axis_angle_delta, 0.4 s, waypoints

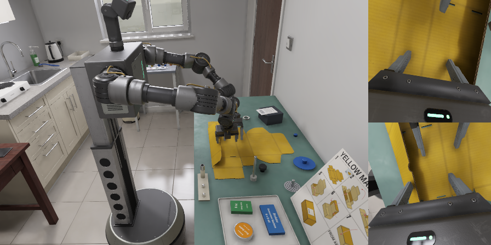R 563 -22 69, 7 38 -92, 100 1 8, 90. L 611 69 18, 1 -51 -86, -100 -2 0, 89. Base. Camera 430 -1123 829, -7 86 -50, 100 5 -7

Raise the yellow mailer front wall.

right position: 1.6 0.0 -2.8; rotation: -0.63 -0.77 -0.04 0.4; gripper: 9.0
left position: -0.6 0.0 -1.5; rotation: 0.80 0.41 -0.44 0.8; gripper: 9.0
base: 0.0 0.0 0.0
